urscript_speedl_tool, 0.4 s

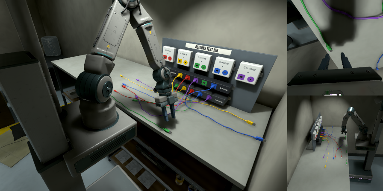R 143 478 595, 23 91 -36, 84 0 54, 37. Base. Camera 551, 1 51 86, 100 -2 0

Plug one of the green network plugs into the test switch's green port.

speedl(in_tool([0.002, -0.045, 0.058, 0.11, 0.00, 0.23]), a=5)
rq_move(170)
set_base([0.000, 0.000, 0.000])
